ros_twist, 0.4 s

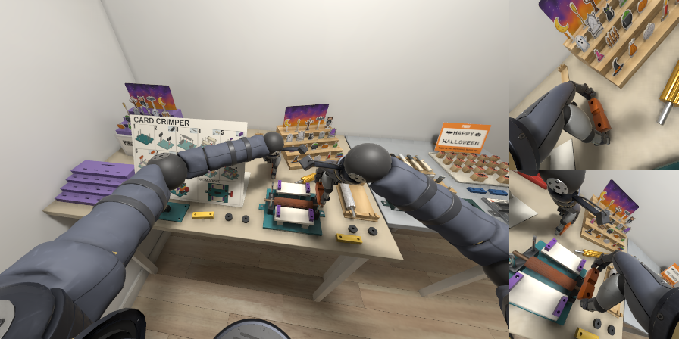R 519 -94 126, 0 0 -100, 99 11 0, 66, tips 15 6 125, 24 87 126, 6 87 125, -10 40 58, -21 40 53. L 692 74 28, 0 0 -100, -99 -11 0, 87, tips 15 4 124, 24 -97 126, 7 -97 125, -9 -40 66, -21 -39 59. Base. Camera 132 21 521, 72 18 -67, 25 -97 0

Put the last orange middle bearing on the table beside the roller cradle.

right_twist: {linear: {x: 0.024, y: -0.012, z: 0.082}, angular: {x: 0.00, y: 0.00, z: 0.04}}
right_gripper: {position: 0.052}
right_thumb: {thumb_x: 0.000, thumb_y: 0.000, thumb_z: 0.000}
right_index: {index_x: 0.000, index_y: 0.000, index_z: 0.000}
right_middle: {middle_x: 0.000, middle_y: 0.000, middle_z: 0.000}
right_ring: {ring_x: 0.001, ring_y: 0.002, ring_z: -0.003}
right_little: {little_x: -0.001, little_y: 0.002, little_z: -0.005}
left_twist: {linear: {x: 0.001, y: 0.000, z: 0.017}, angular: {x: 0.00, y: 0.00, z: 0.00}}
left_gripper: {position: 0.087}
left_thumb: {thumb_x: 0.000, thumb_y: 0.000, thumb_z: 0.000}
left_index: {index_x: 0.000, index_y: 0.000, index_z: 0.000}
left_middle: {middle_x: 0.000, middle_y: 0.000, middle_z: 0.000}
left_ring: {ring_x: 0.000, ring_y: 0.000, ring_z: 0.000}
left_little: {little_x: 0.000, little_y: 0.000, little_z: 0.000}
cmd_vel: {linear: {x: 0.000, y: 0.000}, angular: {z: 0.000}}
